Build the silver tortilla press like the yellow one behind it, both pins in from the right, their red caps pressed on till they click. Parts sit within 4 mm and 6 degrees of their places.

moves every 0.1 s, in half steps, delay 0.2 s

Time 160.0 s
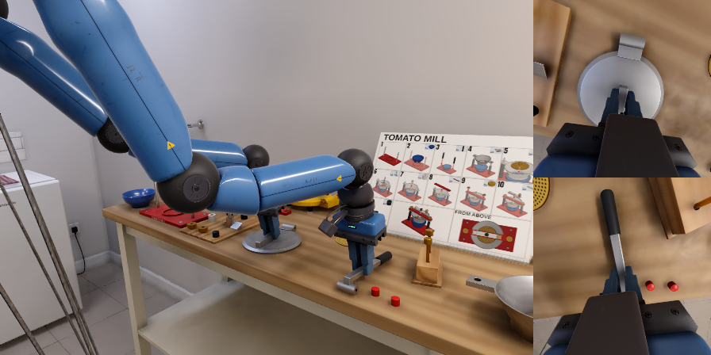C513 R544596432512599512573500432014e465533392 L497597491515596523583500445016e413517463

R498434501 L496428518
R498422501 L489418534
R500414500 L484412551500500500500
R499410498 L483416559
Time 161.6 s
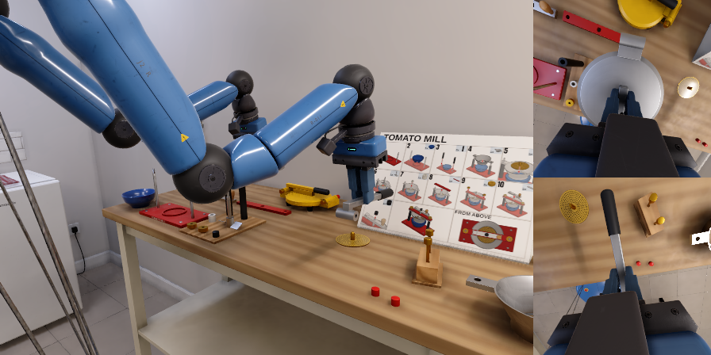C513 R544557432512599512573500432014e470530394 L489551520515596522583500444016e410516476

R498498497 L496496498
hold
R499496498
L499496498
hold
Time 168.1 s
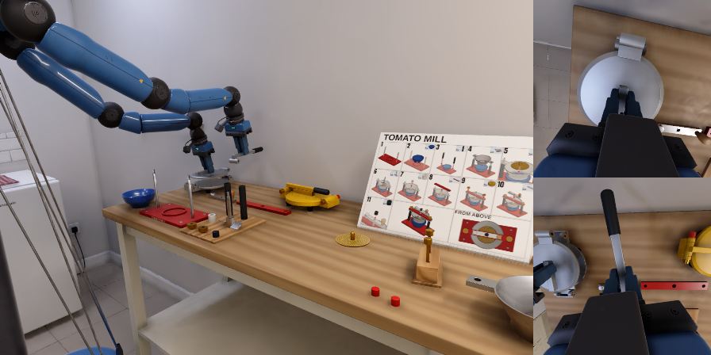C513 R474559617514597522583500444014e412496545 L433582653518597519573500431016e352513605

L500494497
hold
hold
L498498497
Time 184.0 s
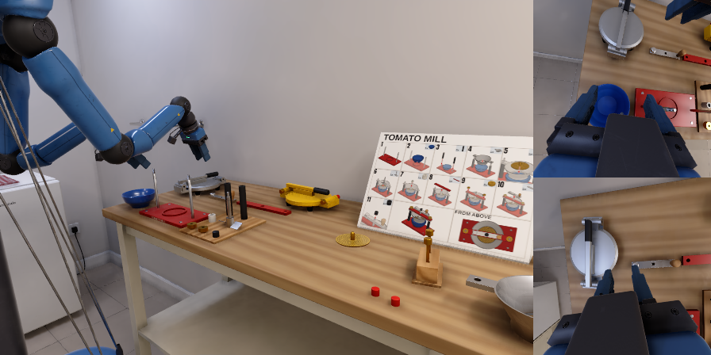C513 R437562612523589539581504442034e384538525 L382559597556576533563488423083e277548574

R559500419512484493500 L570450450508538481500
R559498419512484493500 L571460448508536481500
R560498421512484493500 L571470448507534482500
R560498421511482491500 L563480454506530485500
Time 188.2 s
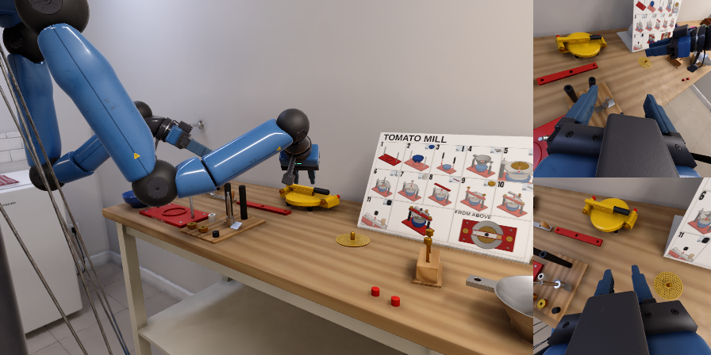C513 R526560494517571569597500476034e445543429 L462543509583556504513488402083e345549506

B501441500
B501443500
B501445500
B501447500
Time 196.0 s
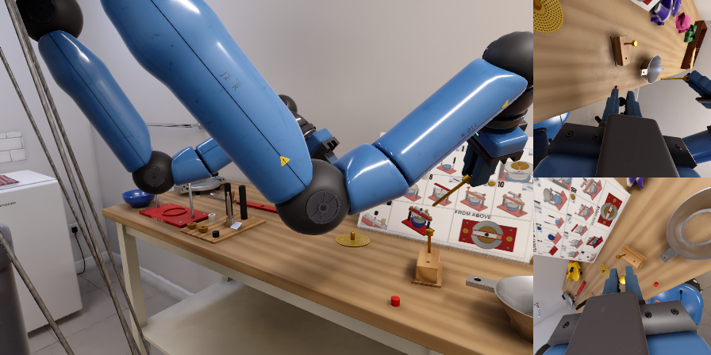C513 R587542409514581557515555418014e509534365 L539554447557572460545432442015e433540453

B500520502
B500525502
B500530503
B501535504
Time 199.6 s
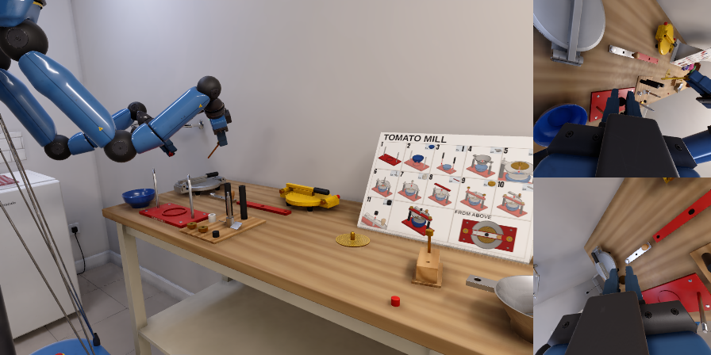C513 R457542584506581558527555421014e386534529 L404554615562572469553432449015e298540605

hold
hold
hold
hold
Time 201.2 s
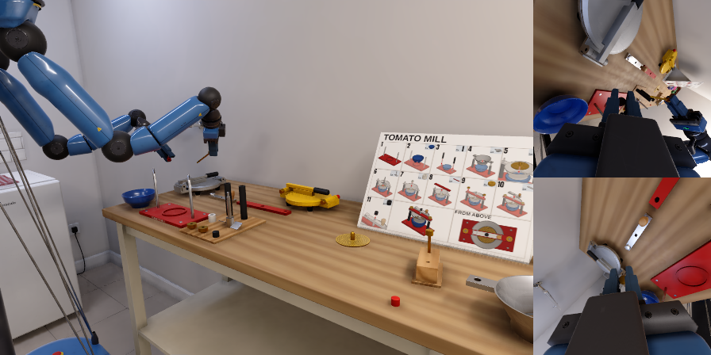C513 R446555591488584552485551415014e384534533 L399563627562570465573432494015e294541610

R460548523490532546500 L483538546463462518500
R458546525490532546500 L483540546462460519500
R460548526490530546500 L486550541462462517500
R461552525489530544500 L491560535468468515500
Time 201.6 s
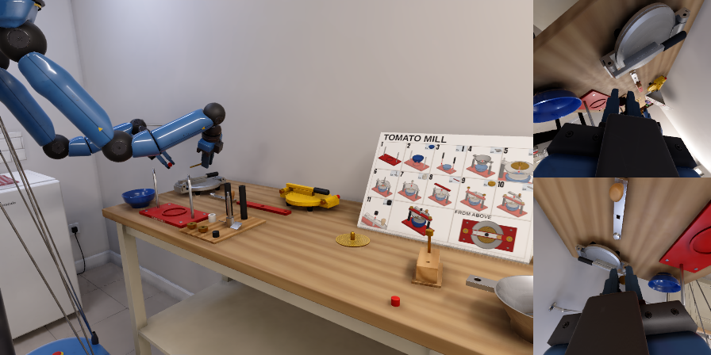C513 R437566596470581551449532420014e383534535 L395572637563568463578448536015e293540614

R464558525491526540500 L498558517480480510500
R468562525495522532500 L502548503491490505500
R478554517496514518500 L503526498
R486542511498506507500
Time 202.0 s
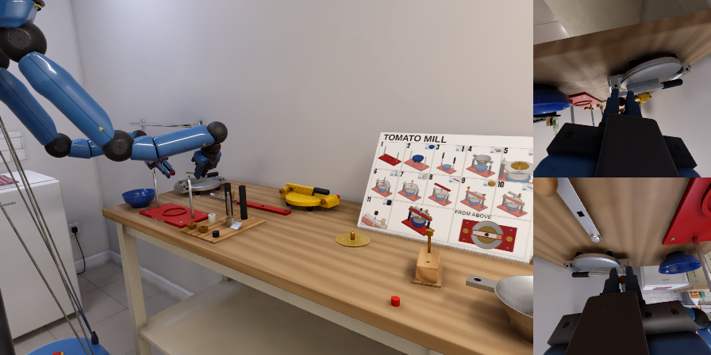C513 R429579603456573553427506431014e382534537 L394585643564567462572465560015e293540616

R494522505
R498506501500500500500 L499498498500500500500
hold
L500500500
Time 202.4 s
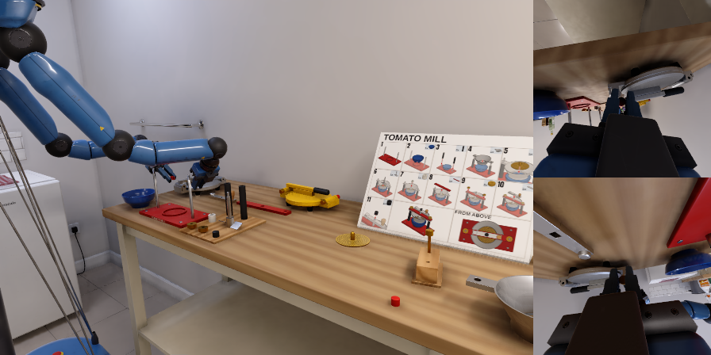C513 R426587605454571554424500435014e382534538 L394587643564566462571465561015e293540616

hold
hold
L498498501
R498498501 L497498502
hold
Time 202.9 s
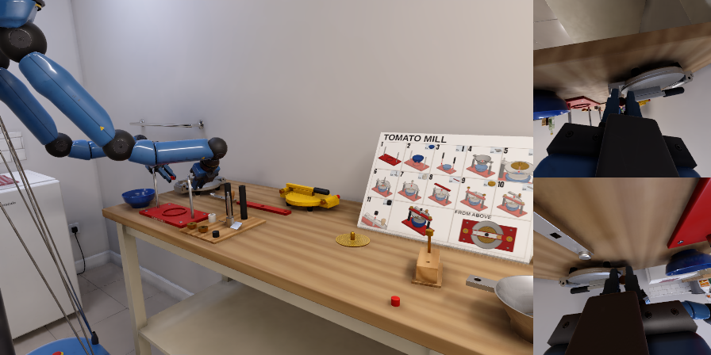C513 R426587605454571554424500435014e382534538 L394587643564566462571466561015e293540616

L500500500
hold
hold
R497514500 L500510497
R494526502499498498500 L502520496497500500500
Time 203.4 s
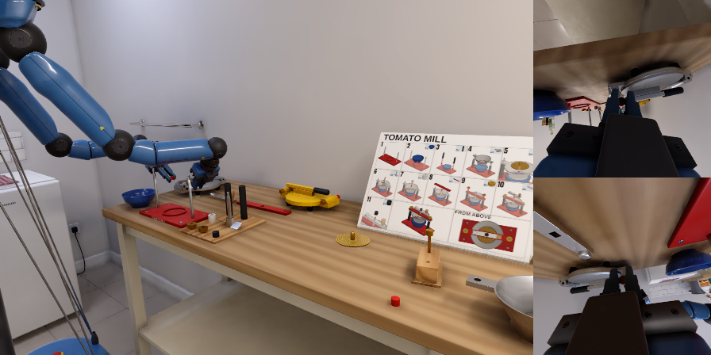C513 R426587605454571554424500435014e382534538 L394587643564566462571466561015e293540617

R495528504 L502524496
R498524504 L503522498
R495514504 L502516496
R492502506 L502508496
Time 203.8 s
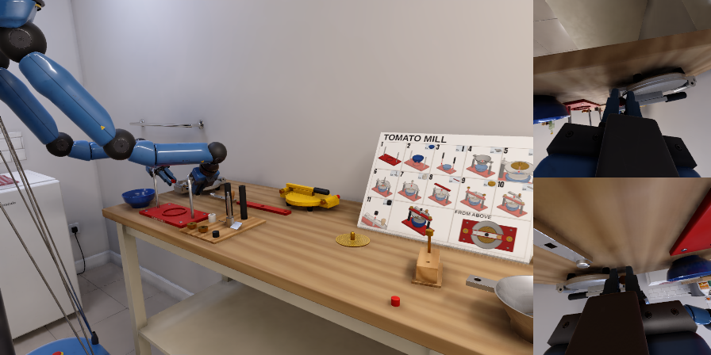C513 R425593606454571553425500434014e383533539 L395592643565566461571466561015e294539617

R490498510 L500504497
R487498513
R483498518
R482500522
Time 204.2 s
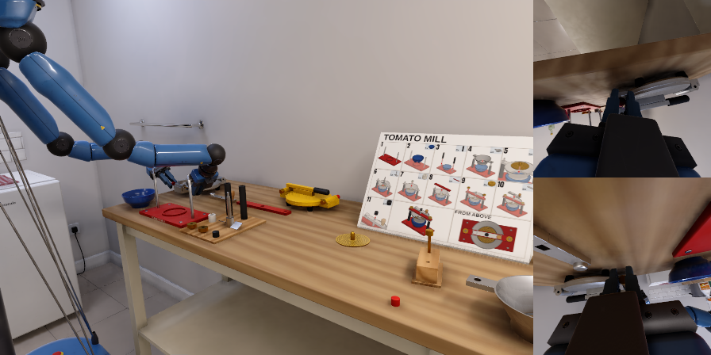C513 R423593608454571553425500434014e382534539 L395593642565566461571466561015e295539617

R480500526
R475498530
R472498529
R474500528
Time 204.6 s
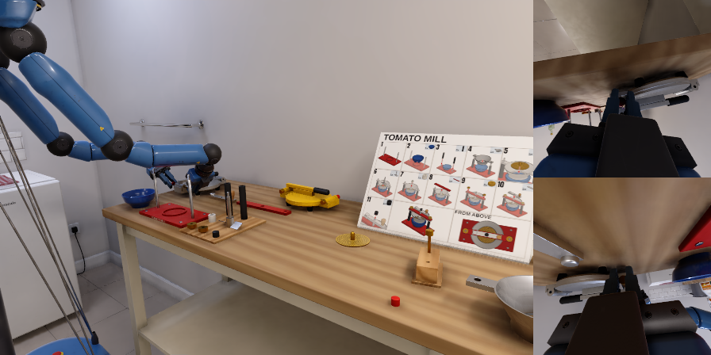C513 R418593614454571553425500434014e379535541 L395593642565566461571466561015e295539617

R477500526
R480498523
R485498517
R490500510502500499510
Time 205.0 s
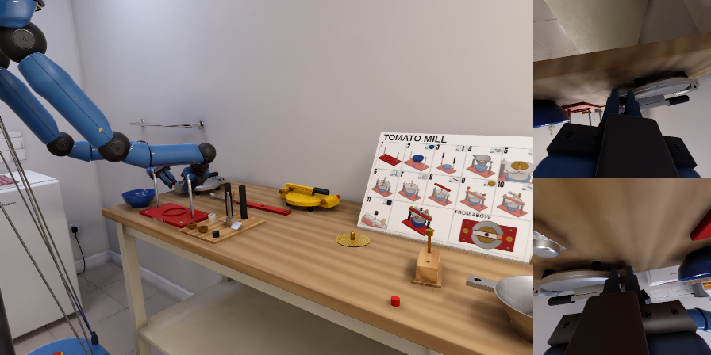C513 R413593620454571553425500434014e376535543 L395593642565566461571466561015e295539617

hold
R498498501
hold
R502500499
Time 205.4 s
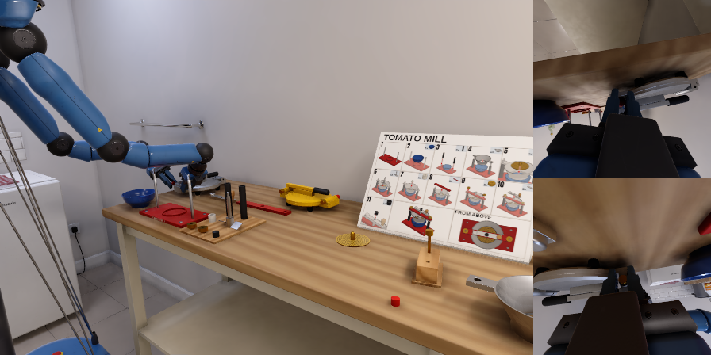C513 R412593621454571553425501434024e375536543 L395593642565566461571466561015e295539617

R507500492500500503500
R512498486500502503500
R512498486
R507500489
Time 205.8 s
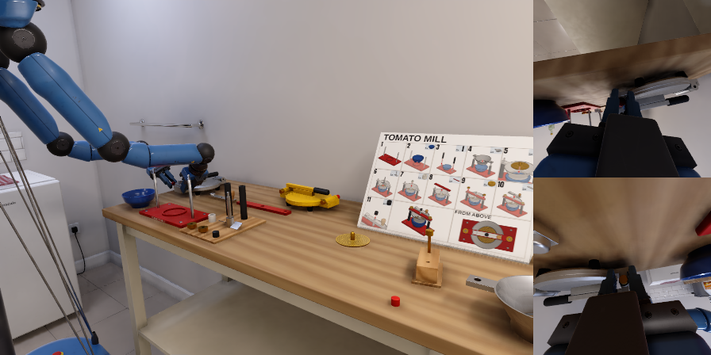C513 R413593619454571553424500435024e376535543 L395593642565566461571466561015e295539617

R504500495
R502500499
hold
R500500500500500500475
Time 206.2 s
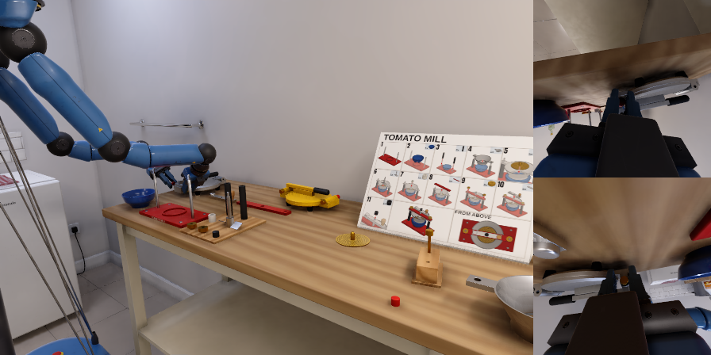C513 R414593618454571554424500435024e377535542 L395593642565566461571466561015e295539617

hold
hold
hold
hold
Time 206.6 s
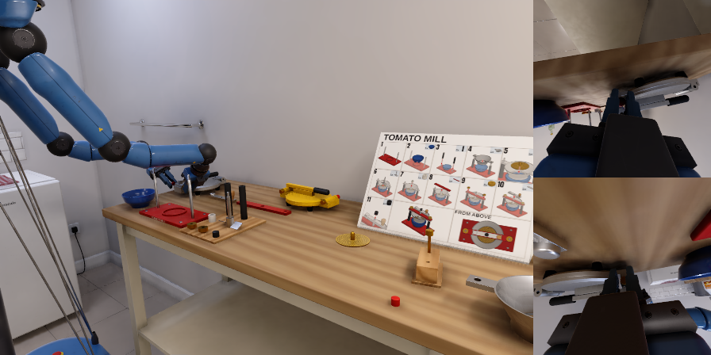C513 R414593618454571554424500435002e377535542 L395593642565566461571466561015e295539617

hold
R498498501
R495498504
R494500505
R496500505
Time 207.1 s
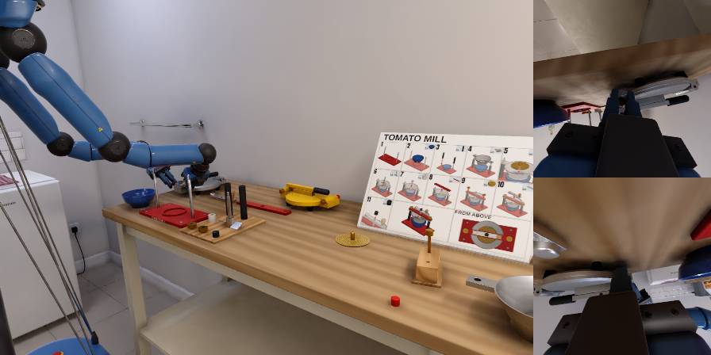C513 R414593619454571553424500435000e377535542 L395593642565566461571466561015e295539617

hold
hold
hold
L502500496
L504498492501498502500
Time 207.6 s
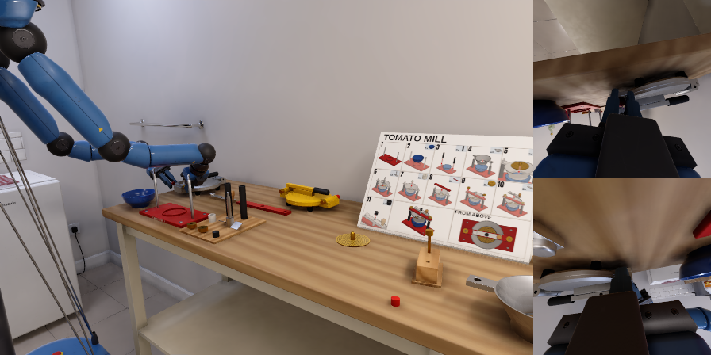C513 R414593619454571554424500435000e377535543 L395593642565566461571466561015e295539617

L507498489
L510500490
L511500489
R498498501 L510500487
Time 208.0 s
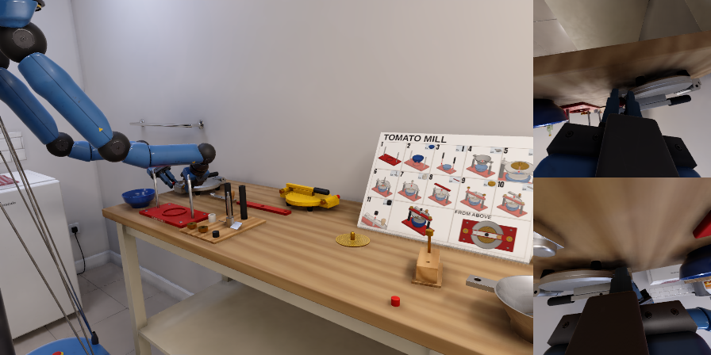C513 R414593619454571554424500435000e377535543 L396593640564567462571466562015e295539616

R495500506 L510498487
R490502510 L512498486
R487502513 L512498483
R482502516 L514498479
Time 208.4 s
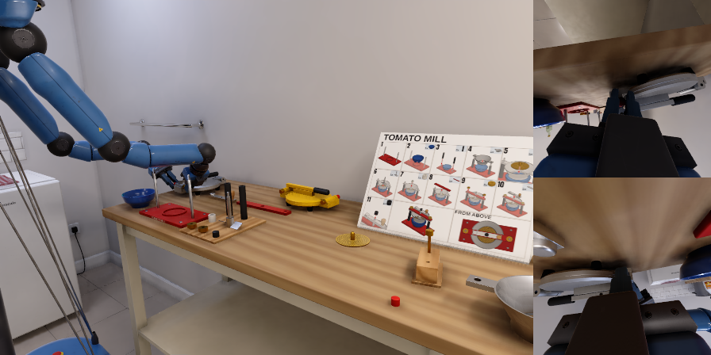C513 R414593619454571553424500435000e376535543 L398593638564567463571466562015e296539615

hold
hold
hold
hold
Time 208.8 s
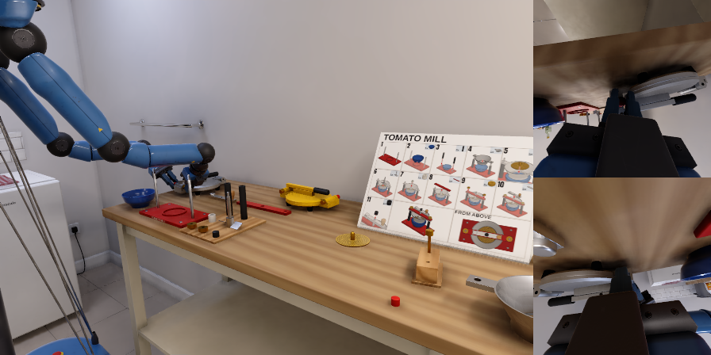C513 R414593619455572553424500435000e376536543 L399593638564568464571466562015e296539615

R491498507 L507500492496500498500
R498498497 L502500499
R505500491 L498500501496500498500
R510500487
R508498491 L498498504
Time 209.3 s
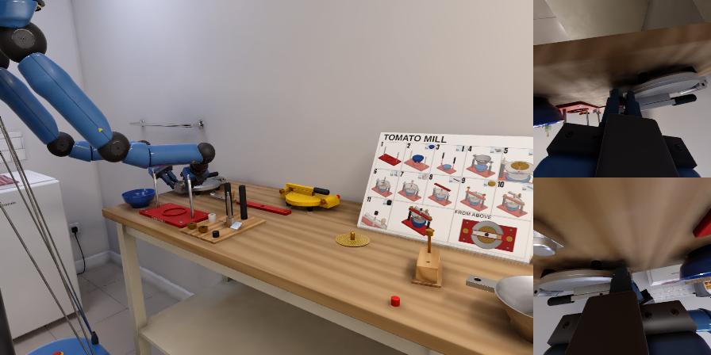C513 R414593619454571553424500435000e377535542 L399593638564566462571467563014e296539615

R502498496
hold
hold
hold
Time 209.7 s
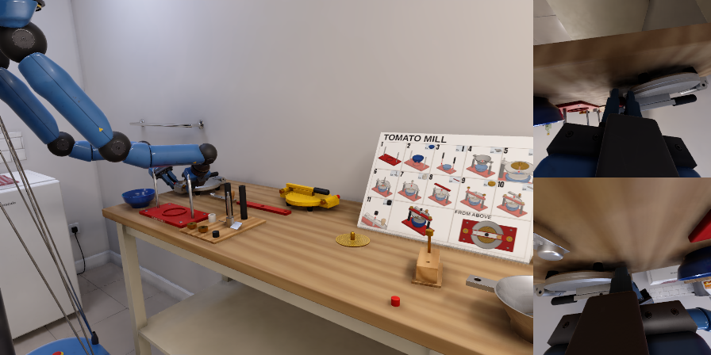C513 R415593617454571554424500435000e377535542 L399593638564566462571467563014e296539616

hold
hold
R498500501
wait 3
R505474494 L497498502500500500511
R512450486500498497500
R521446484505484484500
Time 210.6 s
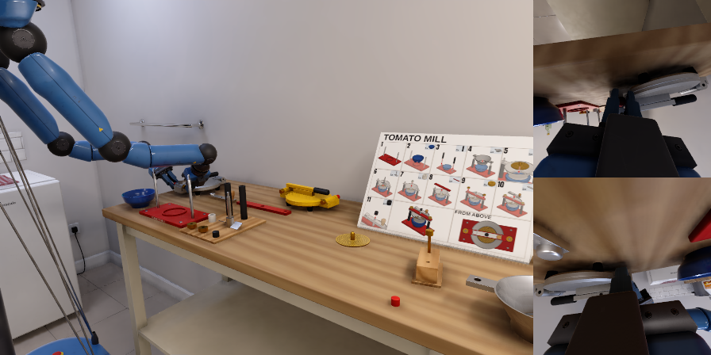C513 R416591617454571554424500435000e377536542 L399593638564566462571468563014e296539616

R526454488511468469500
R525466493513460462500
R526478498514458456500
R526482498516458455500
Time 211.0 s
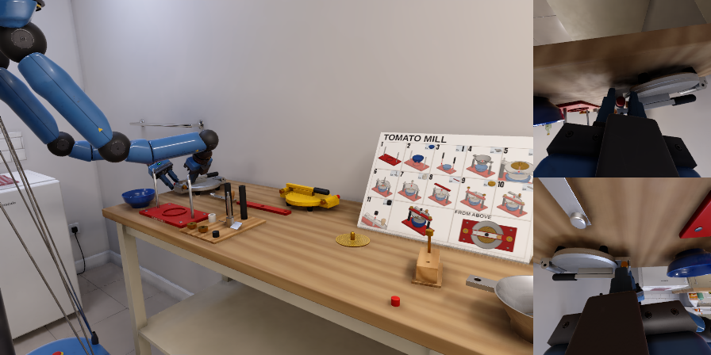C513 R421581614458576550441519422000e378535541 L398593638564566462571467563025e296539616

R526482498514456456500 L500496500
R526482498513456455500 L495478506
R524482499516458455500 L487458513
R523482500516458455500 L482438509506506498500
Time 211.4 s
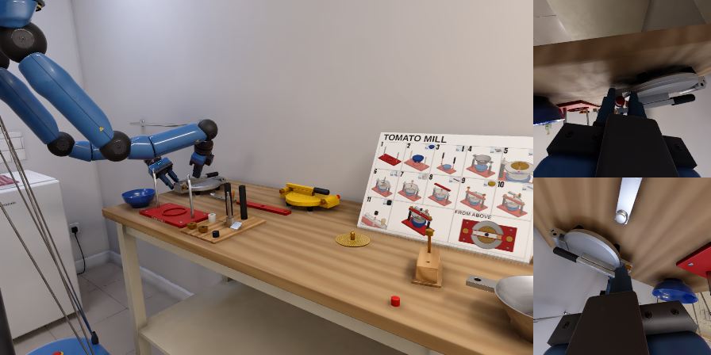C513 R427577614471583547481543412000e378535542 L398591639564566462571467563025e295539616

R526480500513456455500 L480426500515514493500
R526480500514456456500 L481416485524524489500
R526480500514456456500 L481412469530532487500
R527480499516456455500 L484410459535536483500
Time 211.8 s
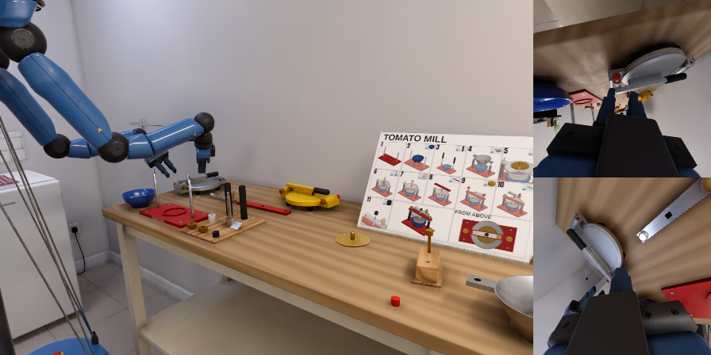C513 R432573614484586549527551418000e376536541 L394575639564567463575458551025e292541614

R527480499516458455500 L487416454537538482500
R526480500516458455500 L497428444538540483500
R524478502513456455500 L509444433538540483500
R524478502513456455500 L523466422537538482500
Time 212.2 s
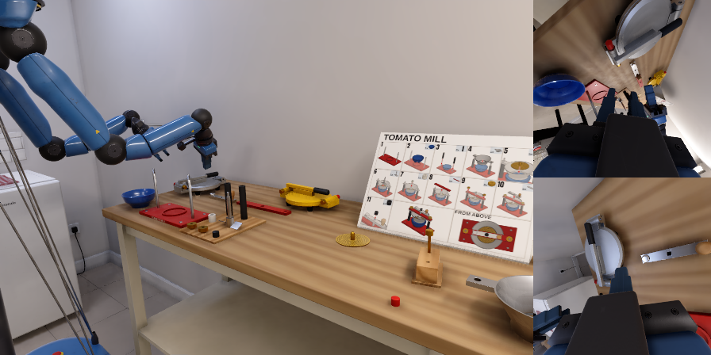C513 R438568614496583556568543440000e375537539 L391556628562570464577438514025e291542610

R524478502516458455500 L535484417537538482500
R524478502516458455500 L549494429538538483500
R523478500513458457500 L559498452537538482500
R520482502510466464500 L557500479529530485500
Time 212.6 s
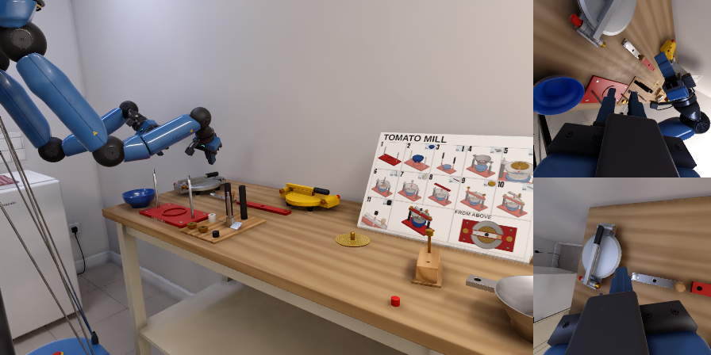C513 R444563614505575566596515475000e374538537 L400552610561572467564430467025e295542604

R514486505509474473500 L547500502521520491500
R506492501505486486500 L525498509511512494500
R500498500502496496500 L505498504
hold
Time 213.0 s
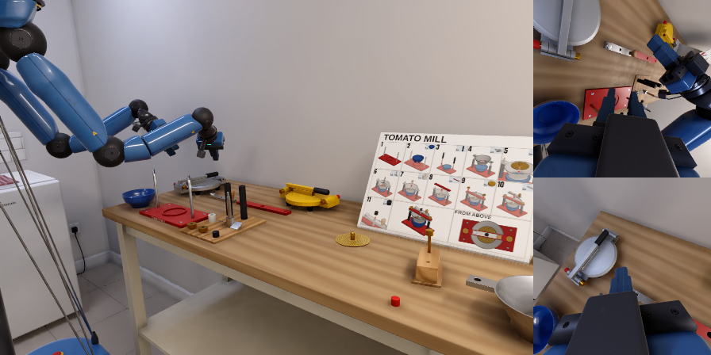C513 R447561614506571570600500491000e375538536 L409552610561572468554432450025e302538605

hold
hold
hold
R503500500
